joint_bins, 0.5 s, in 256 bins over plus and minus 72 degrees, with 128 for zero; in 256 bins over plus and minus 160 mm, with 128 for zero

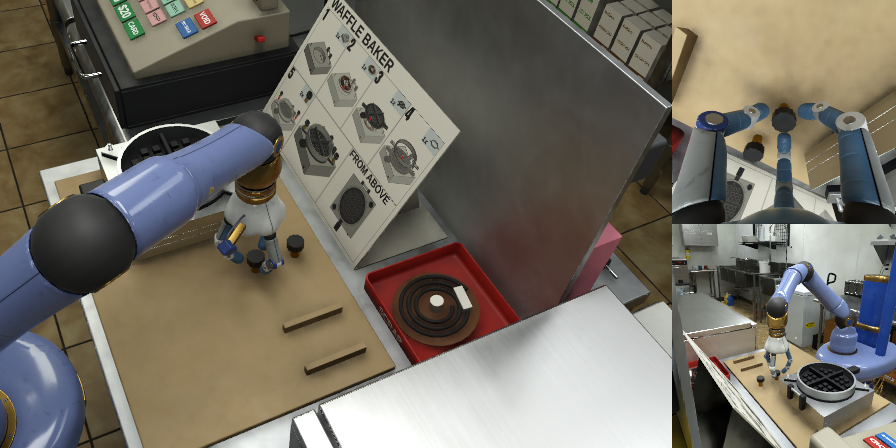R joints 31 43 60 93 -39 68 -61, 540 81 50, 0 0 -100, -17 99 0, 38, tips 0 -28 146, 23 13 145, -23 14 146. Torso joints 480. Base. Camera 256 -578 938, 37 56 -74, 88 -46 8

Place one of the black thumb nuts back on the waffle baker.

128 128 128 128 128 128 128 45 128 138 128 119 123 128 137 123 128 128 128 128 128
